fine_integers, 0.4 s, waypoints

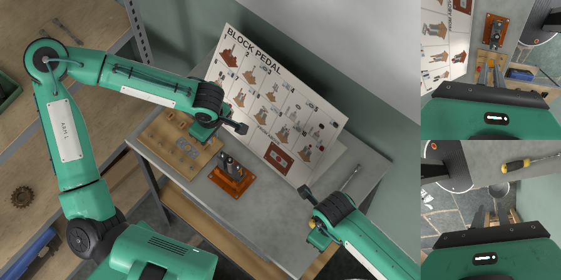R 426 -145 203, -1 1 -100, 100 0 -1, 29. L 457 245 198, 0 2 -100, -100 -4 0, 13. Base. Camera -24 -319 1857, 26 31 -91, 65 -75 -7
42553,-14473,20279,-22085,-22132,48,2879,45716,24481,19816,-22479,21688,186,1293,0,0,0

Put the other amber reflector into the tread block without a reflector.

42560,-14401,20333,-22086,-22135,47,2879,45502,21978,20391,-22596,21665,239,0,42,34,-1
